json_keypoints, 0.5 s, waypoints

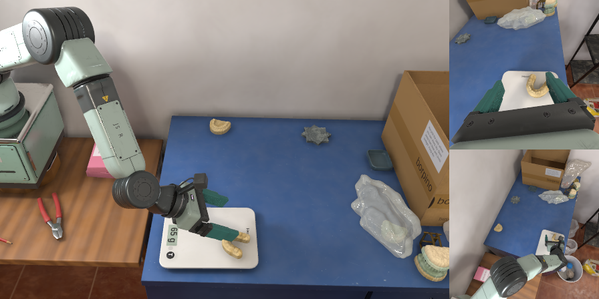R 616 -313 87, 78 19 -59, 24 -97 0, 87. Camera 613 -888 809, 0 74 -67, 100 2 2
{"arm": {"points": [521.6, -336.8, 157.6, 602.6, -261.7, 86.6, 628.7, -365.1, 87.0]}}

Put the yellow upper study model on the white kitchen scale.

{"arm": {"points": [522.2, -182.0, 149.6, 563.4, -80.2, 77.6, 630.5, -163.1, 77.7]}}
